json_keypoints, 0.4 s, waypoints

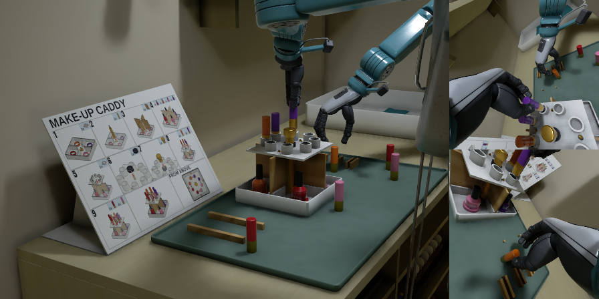R 442 -231 97, 1 0 -100, 86 50 0, 32, tips 15 23 125, 24 70 126, 7 70 125. L 475 -53 231, 0 0 -100, -50 87 0, 13, tips 15 -31 125, 25 -59 126, 6 -60 125. Base. Camera -208 1301 562, 52 -80 -28, -84 -54 -2
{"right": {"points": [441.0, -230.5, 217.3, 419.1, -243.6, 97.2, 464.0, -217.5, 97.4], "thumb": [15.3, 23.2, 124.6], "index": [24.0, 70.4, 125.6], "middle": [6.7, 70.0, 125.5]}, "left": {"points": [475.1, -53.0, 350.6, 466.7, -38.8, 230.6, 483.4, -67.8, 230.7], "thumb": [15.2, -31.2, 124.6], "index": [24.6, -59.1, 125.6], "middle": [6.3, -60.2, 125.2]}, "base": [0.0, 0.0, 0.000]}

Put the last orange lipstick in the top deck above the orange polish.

{"right": {"points": [441.9, -230.7, 194.5, 425.3, -239.8, 74.6, 457.6, -221.4, 74.5], "thumb": [15.3, 31.5, 124.7], "index": [24.1, 61.9, 125.6], "middle": [6.7, 61.4, 125.6]}, "left": {"points": [477.6, -54.0, 343.4, 471.8, -44.4, 223.5, 481.8, -61.8, 223.4], "thumb": [16.6, -37.2, 123.0], "index": [23.8, -55.7, 124.6], "middle": [6.2, -57.8, 124.2]}}
